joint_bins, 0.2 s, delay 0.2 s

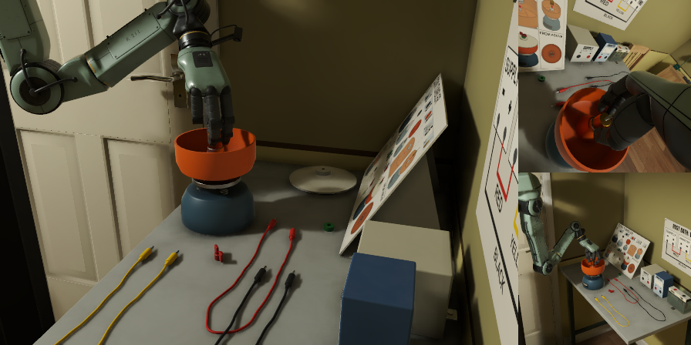R joints -29 2 120 -39 -111 63, 488 89 190, 0 0 -100, 61 -79 0, 32, tips 17 31 148, 32 81 150, 8 82 150, -14 50 73. Torso joints 758. Base. Camera 900 -730 485, -34 86 -38, 93 36 -1

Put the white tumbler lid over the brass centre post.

130 129 138 129 126 112 67 128 128 128 128 128 127 128 128 128 128 127 128 128 128 128 128
